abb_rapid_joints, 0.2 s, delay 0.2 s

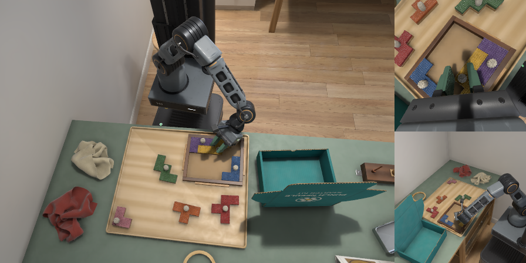R joints -58 28 103 -51 67 -55, 408 301 75, 57 -45 -69, -62 -78 0, 29. Torso joints 373. Base. Camera 806 371 1066, -41 -15 -90, -23 97 -6
MoveAbsJ [-58.0,27.5,103.4,-51.4,67.0,-54.6], vmax, fine, tool0;
g_MoveTo 29.2;
Set_torso [373.3];
Set_base [0.0,0.0,0.0];

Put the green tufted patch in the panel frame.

MoveAbsJ [-49.0,18.0,111.4,-56.9,59.1,-63.6], vmax, fine, tool0;
g_MoveTo 40.2;
